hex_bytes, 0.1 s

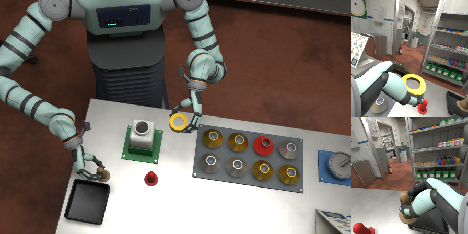R -182 1226 373, 77 61 -20, -25 0 -97, 16, tips 13 23 104, 17 52 105, 3 53 105. L 73 1109 505, -66 57 -49, -59 0 81, 53, tips 13 -6 105, 17 -71 105, 3 -72 105. Camera 2186, 5 90 43, 100 -5 0

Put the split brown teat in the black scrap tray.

76A8EB7FE7C07FF838FB9800800800800800800800800800802801804800800800869800800800800800800800800800
